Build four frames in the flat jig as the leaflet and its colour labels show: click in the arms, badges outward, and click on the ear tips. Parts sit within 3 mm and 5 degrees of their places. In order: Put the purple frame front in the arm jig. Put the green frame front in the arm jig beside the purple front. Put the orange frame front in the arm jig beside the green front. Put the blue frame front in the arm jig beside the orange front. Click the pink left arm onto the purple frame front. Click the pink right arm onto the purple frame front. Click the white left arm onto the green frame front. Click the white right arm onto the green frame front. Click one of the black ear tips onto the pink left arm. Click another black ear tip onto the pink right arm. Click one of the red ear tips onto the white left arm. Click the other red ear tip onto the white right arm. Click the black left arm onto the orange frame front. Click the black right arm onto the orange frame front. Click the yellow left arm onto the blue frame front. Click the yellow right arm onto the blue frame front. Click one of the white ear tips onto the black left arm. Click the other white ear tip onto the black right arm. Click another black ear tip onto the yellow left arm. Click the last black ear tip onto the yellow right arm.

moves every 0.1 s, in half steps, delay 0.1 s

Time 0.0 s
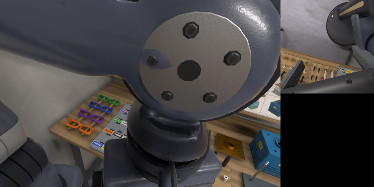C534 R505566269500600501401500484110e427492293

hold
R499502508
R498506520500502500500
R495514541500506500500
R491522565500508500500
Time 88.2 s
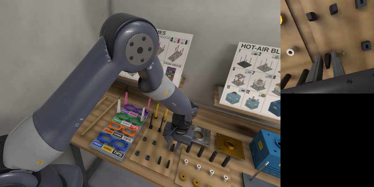C534 R546640347500600501409500542016e495521321

R500498500
hold
hold
hold
R499488498
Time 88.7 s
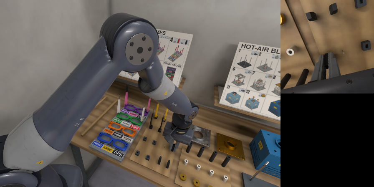C534 R546640347500600501409499542009e495521321

R499470498
R499444498
R498424501
R496408508
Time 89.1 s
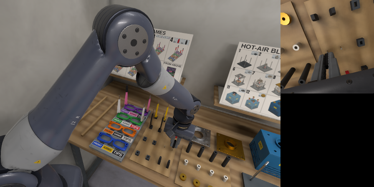C534 R546632347500600501409500542009e492518319

R491402520
R483410543
R474426563
R467446579
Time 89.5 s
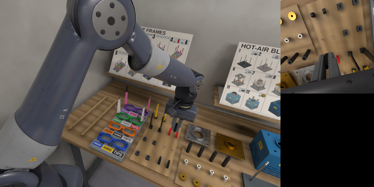C534 R544612353500600501409500542009e483510317

R463460590
R462470595
R462474595
R462474595
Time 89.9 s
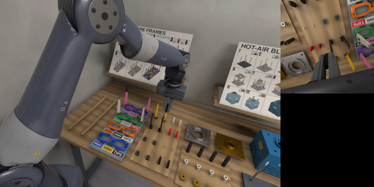C534 R536603373500600500409500542009e477509324

R462474595
R462474595
R465476592
R469490581
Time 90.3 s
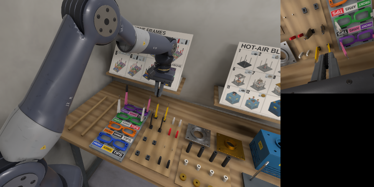C534 R528598394500600500409500542009e475513333

R471508566
R481528542
R491542523
R496536508
